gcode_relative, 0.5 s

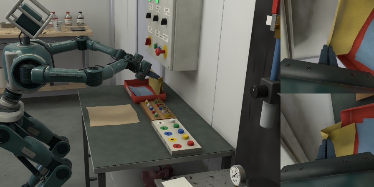R 745 -93 136, 88 0 -47, -47 -1 -88, 2. L 745 92 139, 89 0 -46, -46 -1 -89, 2. Base. Camera 197 -1794 679, 24 91 -34, 97 -25 1

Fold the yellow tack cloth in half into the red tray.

T1 G91 G1 X-25.8 Y-0.1 Z-33.1 A0.0 B11.5 C0.0 S3.8
T2 G91 G1 X-25.3 Y-0.1 Z-33.8 A0.0 B12.0 C-0.1 S3.7
